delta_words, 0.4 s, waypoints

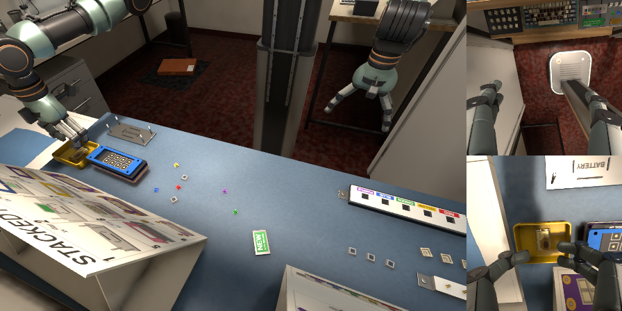R -439 421 433, 0 100 0, 92 0 -39, 37, tips 0 -29 130, 12 26 131, -12 26 131. L 321 409 500, 0 100 1, -87 -1 49, 126, tips 0 75 145, 12 -74 147, -12 -74 147. Base. Camera 471, -2 75 67, 100 3 0

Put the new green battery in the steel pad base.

R right 48 up 20 near 26 tipaway 0 close 2t500502500i500500500m500500500 L right 0 B500500500
